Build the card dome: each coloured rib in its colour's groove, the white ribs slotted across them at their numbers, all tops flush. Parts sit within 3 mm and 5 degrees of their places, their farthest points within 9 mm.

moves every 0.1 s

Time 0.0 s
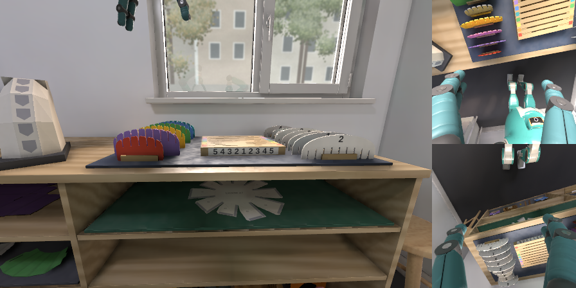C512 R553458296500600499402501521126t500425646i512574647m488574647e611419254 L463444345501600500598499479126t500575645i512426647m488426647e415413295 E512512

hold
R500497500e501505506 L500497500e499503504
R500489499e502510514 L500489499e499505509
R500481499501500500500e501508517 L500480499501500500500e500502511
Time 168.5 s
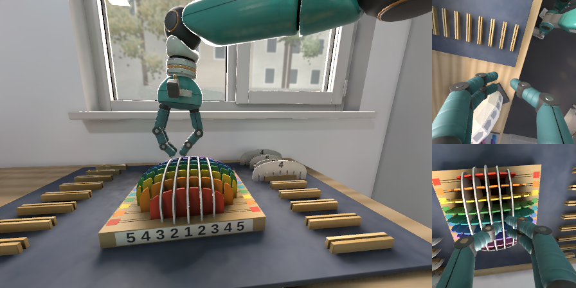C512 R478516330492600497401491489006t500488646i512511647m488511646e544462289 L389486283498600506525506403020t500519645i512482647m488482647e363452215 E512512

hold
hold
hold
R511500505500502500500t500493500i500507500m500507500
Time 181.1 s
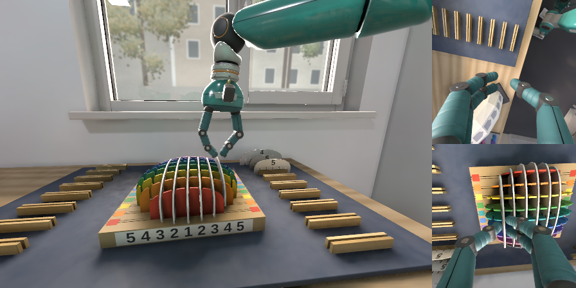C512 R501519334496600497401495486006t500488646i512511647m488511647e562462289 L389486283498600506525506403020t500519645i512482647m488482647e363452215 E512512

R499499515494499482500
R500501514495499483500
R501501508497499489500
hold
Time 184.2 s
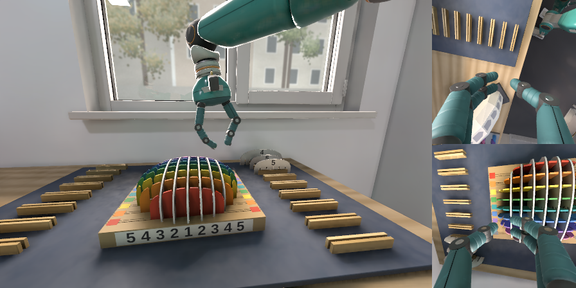C512 R502514339518598490403517484020t500481646i512518647m488518647e539458287 L389486283498600506525506403020t500519645i512482647m488482647e363452215 E512512

B500500507
B500500519
B500500532
B500500544
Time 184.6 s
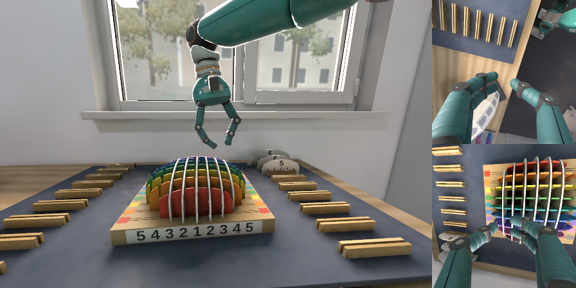C512 R502514339518598490403517484020t500481646i512518647m488518647e539458287 L389486283498600506525506403020t500519645i512482647m488482647e363452215 E512512

B500500555
B500500563
B500500569
B500500573
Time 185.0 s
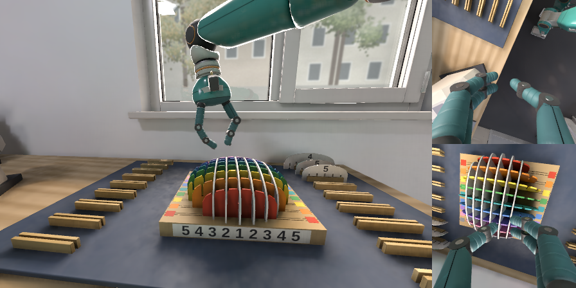C512 R502514339519598490403517484020t500481646i512518647m488518647e539458287 L389486283498600506525506403020t500519645i512482647m488482647e363452215 E512512

B500500576
B500500575
B500500571
B500500565
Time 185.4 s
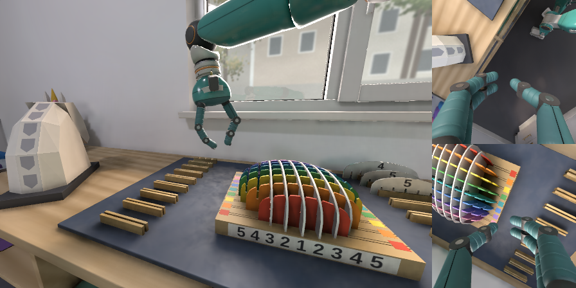C512 R502514339519598490403517484020t500481646i512518647m488518647e539458287 L389486283499600506525506403020t500519645i512482647m488482647e363452215 E512512

B500500558
B500500547
B500500536
B500500523
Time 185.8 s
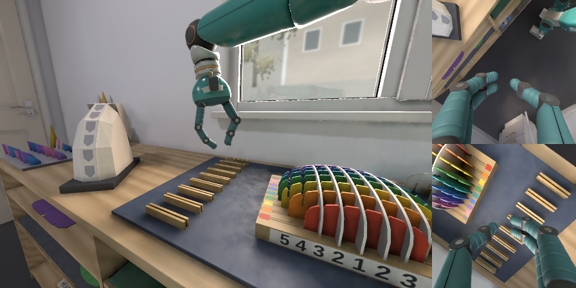C512 R502514339519598490403517484020t500481646i512518647m488518647e538458288 L389486283499600506525506403020t500519645i512482647m488482647e363452213 E512512

B500500510
hold
hold
B500500501 E493502
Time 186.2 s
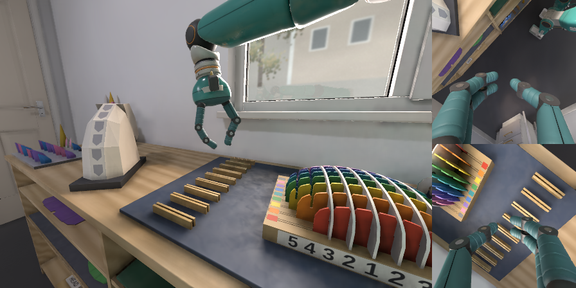C512 R502514339519598490403517484020t500481646i512518647m488518647e539458287 L389486283498600506525506403020t500519645i512482647m488482647e363452215 E512512

E471508
E439517
E410525
E396529
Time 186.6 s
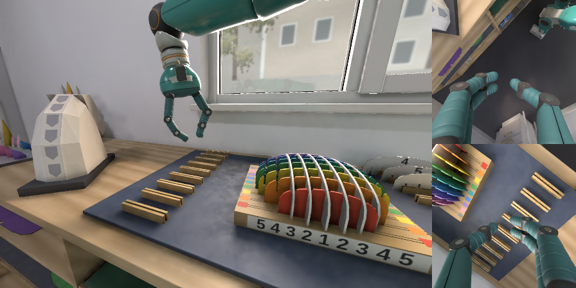C515 R478513337520598494408517465020t500481646i512518647m488518647e525457294 L379484260497600505544506410020t500519645i512482647m488482647e368450188 E500515

E403527
E431520
hold
hold
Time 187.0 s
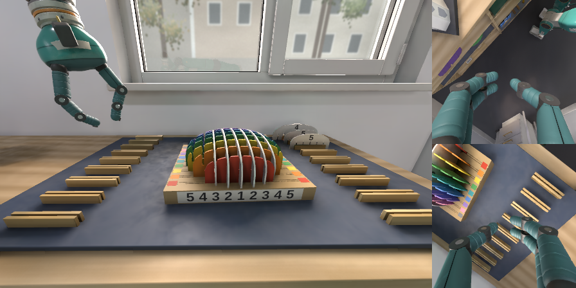C521 R442510324521598501425517436020t500481646i512518647m488518647e500454300 L374482218496600504572506430020t500519645i512482647m488482647e387448146 E481521

hold
hold
hold
hold
R502500501
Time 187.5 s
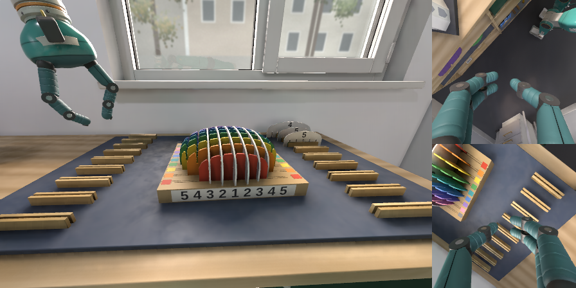C521 R440510323521598501426517434020t500481646i512518647m488518647e499454300 L374482216495600504573506432020t500519645i512482647m488482647e389447144 E479521

R511500504500501500500
R522500508500503500500
R532500512501509501500
R537500514502516501500
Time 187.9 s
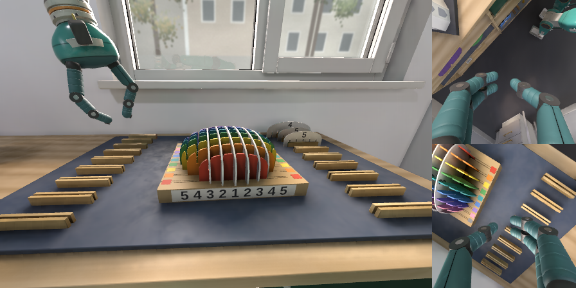C521 R448510326520598501422517439020t500481646i512518647m488518647e509454308 L374482216496600504573506432020t500519645i512482647m488482647e389447144 E479521

R538500514502519501500
R537500514501519502500e541499521
R537500514501518502500e541497517
R538500514502518501500
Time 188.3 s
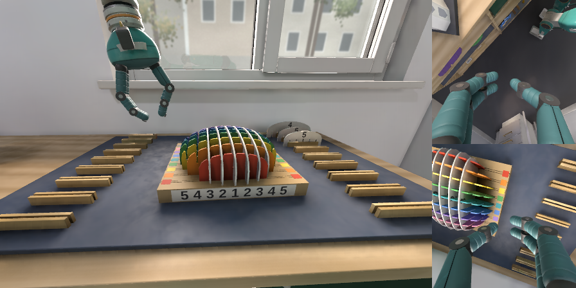C521 R467510333517598499407516467020t500481646i512518647m488518647e527454318 L374482216496600504573506432020t500519645i512482647m488482647e389448144 E479521

R538500515502519501500
R538501515501519501500
R537500514501518501500
R537500514502518501500
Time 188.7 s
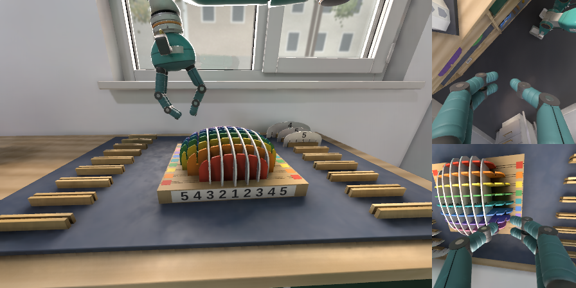C521 R483511339515599497401515495020t500481646i512518647m488518647e544455322 L374482216496600504573506432020t500519645i512482647m488482647e389447144 E479521

R538500514502519502500e539497503
R538500514502519502500
R538500514502519501500
R538500515502519501500
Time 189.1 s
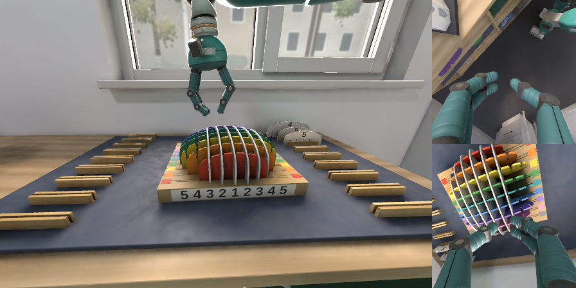C521 R499510346512599497404512524020t500481646i512518647m488518647e561454322 L374481216495600504573506432020t500519645i512482647m488482647e389447144 E479521

R537500515502518502500
R537501514502518502500
R538500514502518501500e532496492
R538500514502518501500e530495491
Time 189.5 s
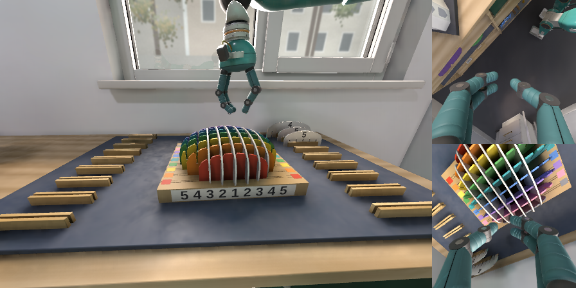C521 R514511351509600497412509546020t500481646i512518647m488518647e576453320 L374482216496600504573506432020t500519645i512482647m488482647e389447144 E479521

R537500514502519502500e529495490
R538501514501519501500
R538500514502519501500
R537500514502518502500
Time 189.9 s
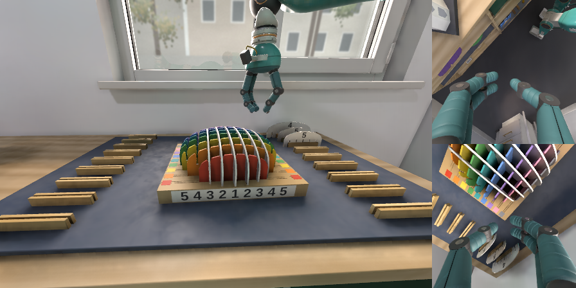C521 R532511358505600498431505572020t500481646i512518647m488518647e588452315 L374482216496600504573506432020t500519645i512482647m488482647e389447144 E479521

R537501514502518502500
R537500514502519501500
R538500514502519501500
R537500514502518502500
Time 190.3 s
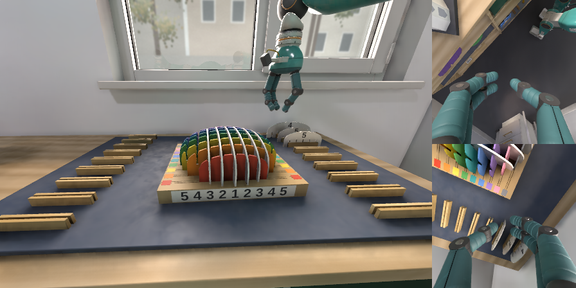C521 R548511364503600500453501588020t500481646i512518647m488518647e597452310 L374482216496600504573506432020t500519645i512482647m488482647e389447144 E479521

R538501514502518502500
R537501514502518501500
R536504514503519501500
R534509513503519502500e512498492
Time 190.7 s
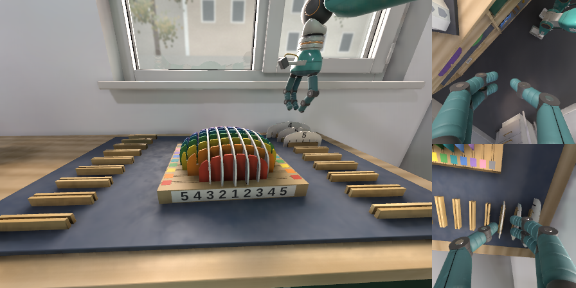C521 R564513370501600503480497598020t500481646i512518647m488518647e604452306 L374482216496600504573506432020t500519645i512482647m488482647e389447144 E479521

R524522509502516502500e507502495
R512532505501513501500
R504532502501508500500
R501525501
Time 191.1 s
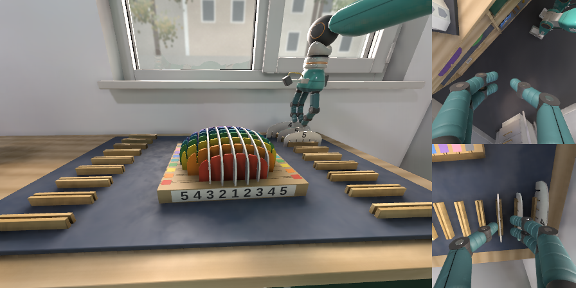C521 R570524372500600505496495600020t500481646i512518647m488518647e606454305 L374482216495600504573506432020t500519645i512482647m488482647e389447144 E479521

R500513500
hold
hold
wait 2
R501501496t500506500i500495500m500495500
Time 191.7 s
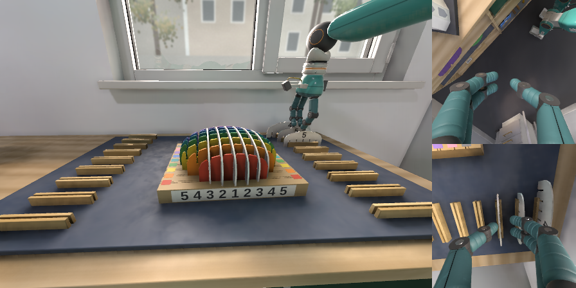C521 R569527372500600505495495600020t500481646i512518647m488518647e606455305 L374482216495600504573506432020t500519645i512482647m488482647e389447144 E479521

R503503493
R502507495t500506500i500495500m500495500
R501511498t500506500i500495500m500495500
R500512500t500506500i500495500m500495500
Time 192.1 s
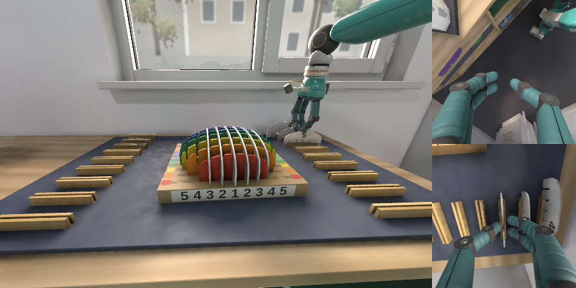C521 R570529370500600506496495600008t500488646i512513647m488513647e607455304 L374482216495600504573506432020t500519645i512482647m488482647e389447144 E479521

R500508500t500506500i500495500m500495500
R499504500t500505500i500495500m500495500
Rt500501500i500495500m500494500
R500501500t500503499i500498499m500498499
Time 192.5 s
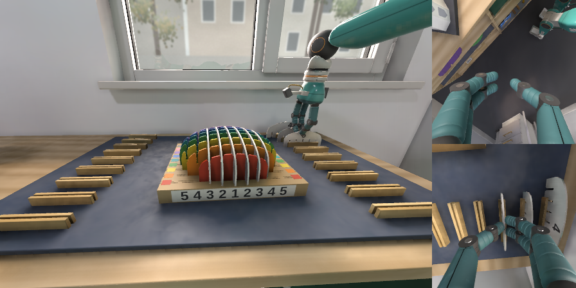C521 R570531370500600506495494600000t500492646i512509647m488509647e607456304 L374482216495600504573506432020t500519645i512482647m488482647e389447144 E479521

Rt500506497i500496498m500496498
R500499500t500510495i500494497m500495497
R500491500m500494497
R500478500t500510496i500493497m500493497
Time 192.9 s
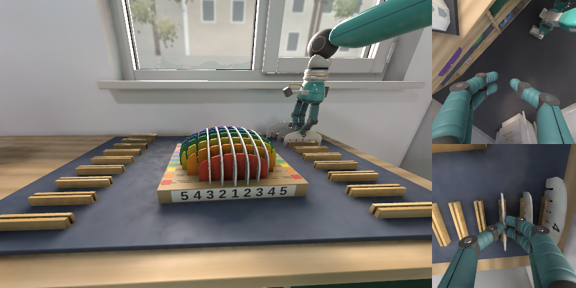C521 R570530370500600505495495600000t500493645i512509647m488509647e607456304 L374482216495600504573506432020t500519645i512482647m488482647e389447144 E479521

R500463500t500509496
R499452499i500492497
R495451497499498500500
R489455495499495500500e496486500
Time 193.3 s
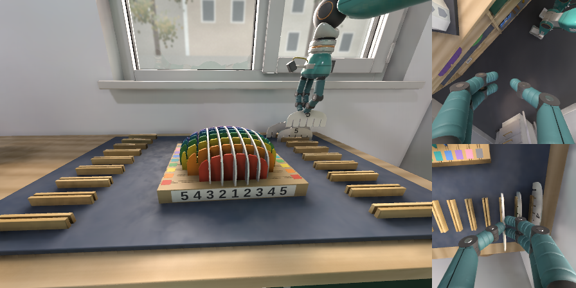C521 R569511369500600505494495600000t500493646i512508647m488509647e608450302 L374482216495600504573506432020t500519645i512482647m488482647e389447144 E479521

R481466491500489499500e496487500
R473477487500483500500
R468489485500481500500
R465496484500481500500
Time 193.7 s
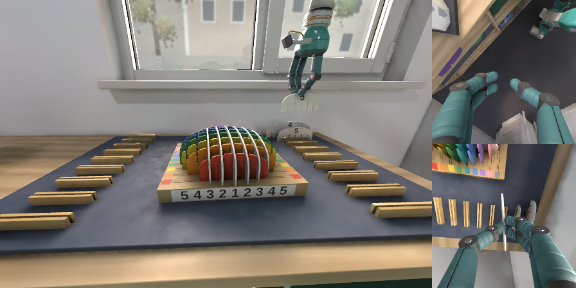C521 R559500365499600505473495596000t500493646i512508647m488509647e606446303 L374482216495600504573506432020t500519645i512482647m488482647e389447144 E479521

R464499484500481500500
R464500484500480501500
R465501484500480501500
R465501484500481501500
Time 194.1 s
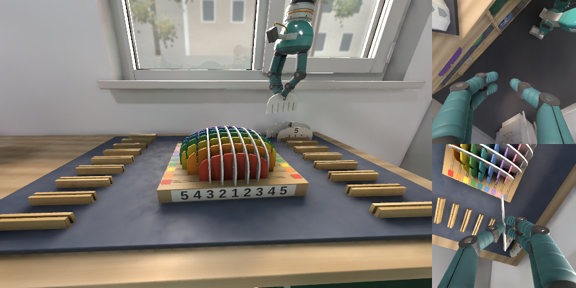C521 R543500358497600505446494584000t500493646i512508647m488509647e602447307 L374482216495600504573506432020t500519645i512482647m488482647e389447144 E479521

R465500484500481500500e486501511
R465500484500481500500e485499510
R465501484500481501500
R465501484500481501500
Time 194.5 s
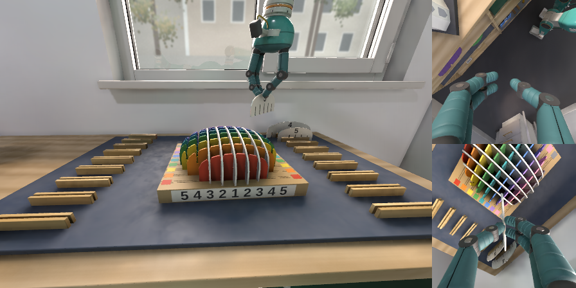C521 R530500351496600504427494568000t500493646i512508647m488509647e595448311 L374482216495600504573506432020t500519645i512482647m488482647e389447144 E479521

R465500484500481501500
R465500484500481500500
R465501484500481500500
R464500484500481501500
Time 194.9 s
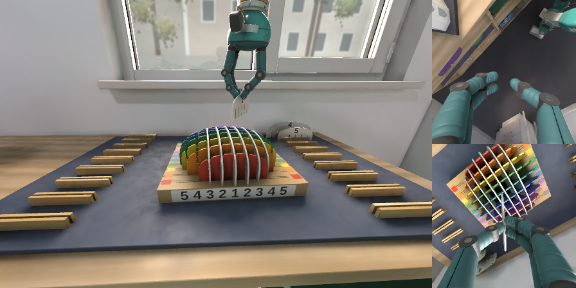C521 R514501344494600502411494544000t500493646i512508647m488509647e585450316 L374482216495600504573506432020t500519645i512482647m488482647e389447144 E479521

R465500484500481501500e475499509
R466500484500481500500
R465500484500481500500
R465502484500481501500
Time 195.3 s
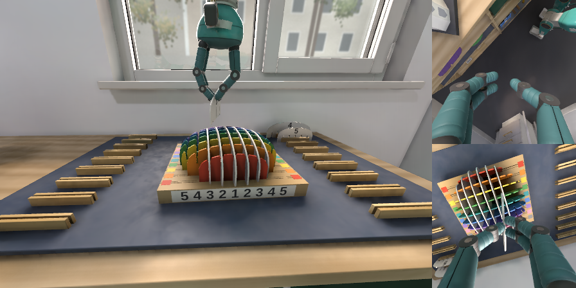C521 R499501337493600500402493517000t500493646i512508647m488509647e573450320 L374482216495600504573506432020t500519645i512482647m488482647e389447144 E479521

R466506485500483501500
R469512486500486500500
R479518490500491500500
R489520495
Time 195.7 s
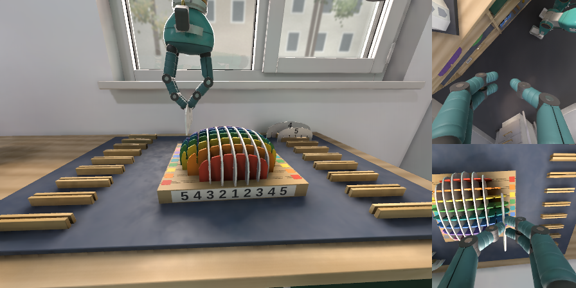C521 R484506331493600498401493492000t500493646i512508647m488509647e562454322 L374482216495600504573506432020t500519645i512482647m488482647e389447144 E479521

R496513499
R499504500
hold
hold
hold
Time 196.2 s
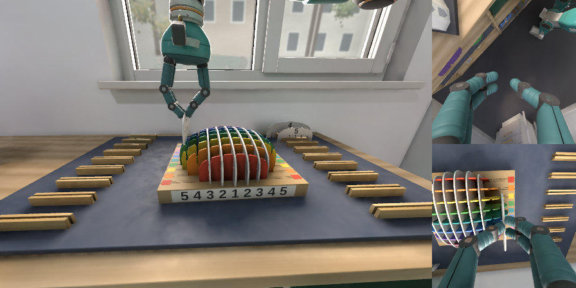C521 R483509330493600498401492492000t500493646i512508647m488508647e561456322 L374482216495600504573506432020t500519645i512482647m488482647e389447144 E479521

R501500498
R501501495500500499500
R501501495
R501503497
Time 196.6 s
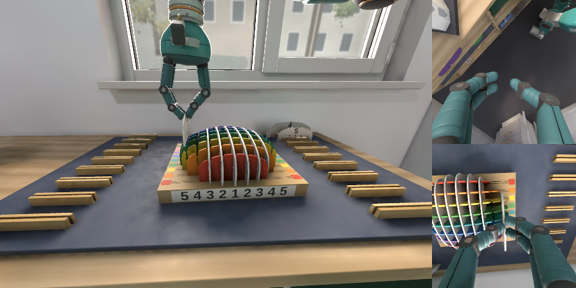C521 R483509329493600498401493492000t500493646i512508647m488509647e561456322 L374482216496600504573506432020t500519645i512482647m488482647e389447144 E479521

R501505499
R500506500
R500505500
R500505500
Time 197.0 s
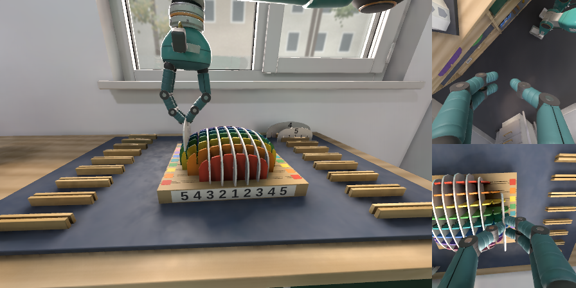C521 R484512328493600498401493492000t500493646i512508647m488509647e562457322 L374482216495600504573506432020t500519645i512482647m488482647e389447144 E479521

R500505500
R500505500e500499500
R500505500
R500505501
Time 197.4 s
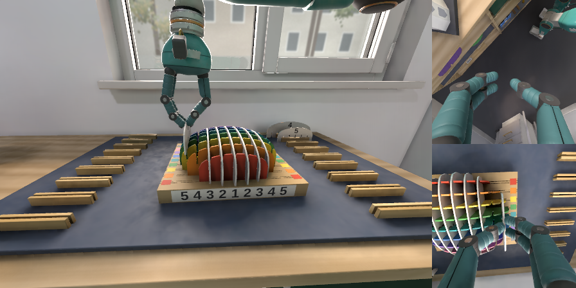C521 R484514328493600498401493492000t500493646i512508647m488509647e562457322 L374482216495600504573506432020t500519645i512482647m488482647e389447144 E479521

R500506500i500491496
R500505500
R500505500
hold
